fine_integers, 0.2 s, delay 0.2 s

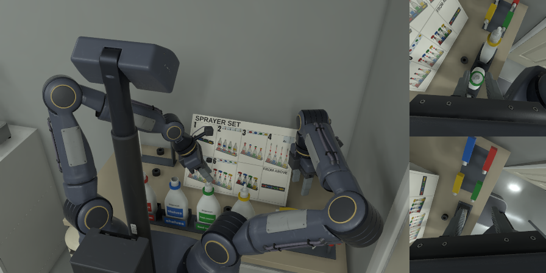R 299 -379 1138, 0 0 -100, -89 -46 0, 52. L 322 -88 1100, 17 -47 -87, -94 -34 0, 30. Base. Camera -577 -304 1891, 80 20 -57, 24 -97 -1
29897,-37861,113761,-26844,16279,-1,5214,32201,-8779,110043,22800,-15925,6119,2954,0,0,0

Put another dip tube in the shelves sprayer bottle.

29899,-37857,113761,-26849,16282,-6,5214,35519,-4569,112740,23674,-14931,6326,2954,8,8,0
